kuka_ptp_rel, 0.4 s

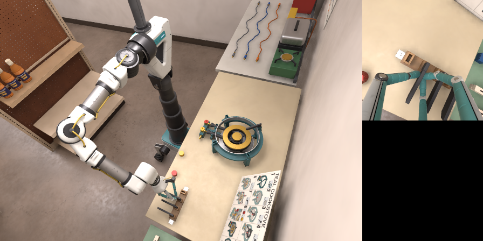R joints 66 90 -111 93 -93 25 -93, 392 -527 59, 34 4 -94, 14 -99 1, 3, tips 0 -12 199, 3 4 199, -6 4 198. Torso joints 522. Base. Camera 724 -667 1222, -41 41 -82, 83 54 -14

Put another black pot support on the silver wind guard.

PTP_REL {A1 1.21, A2 2.44, A3 1.89, A4 2.44, A5 -0.25, A6 3.20, A7 0.01}
GRIP(6.3)
